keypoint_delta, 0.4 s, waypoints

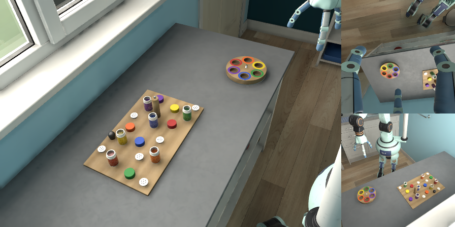R 416 529 834, 0 100 0, -94 0 -34, 142, tips 0 -82 147, 71 41 147, -71 41 147. Base. Camera 854, -5 72 69, 100 6 0

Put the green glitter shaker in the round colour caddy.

R500500500 B502528471
